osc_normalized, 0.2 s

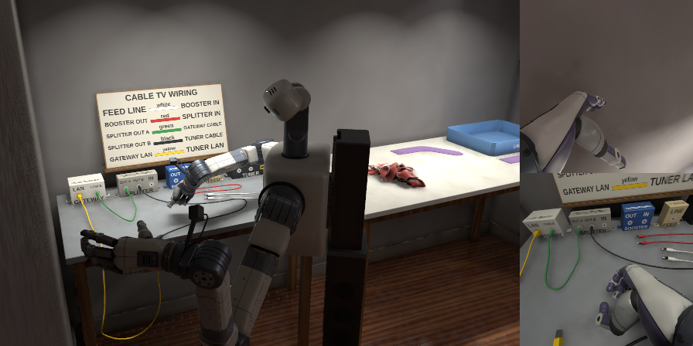R 559 -296 59, 53 33 -78, 26 -94 -22, 11, tips 18 28 107, 18 65 108, 7 43 74, -10 41 66, -21 39 59. L 370 502 385, 75 -66 1, -66 -75 -9, 96, tips 15 12 123, 21 -106 124, 4 -106 125, -13 -107 122, -28 -104 102. Base. Camera -66 1326 849, 15 -92 -36, -99 -16 0

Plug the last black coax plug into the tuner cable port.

[-0.039, 0.215, -0.035, -0.118, -0.005, 0.310, 0.76, 0.000, 0.000, 0.000, 0.000, 0.000, 0.000, 0.000, 0.000, 0.000, 0.000, 0.000, 0.000, 0.000, 0.000, 0.000, 0.000, 0.000, 0.000, 0.000, 0.000, 0.000, -1.00, 0.000, 0.000, 0.000, 0.000, 0.000, 0.000, 0.000, 0.000, 0.000, 0.000, 0.000, 0.000, 0.000, 0.000, 0.000, 0.000, 0.000, 0.000]
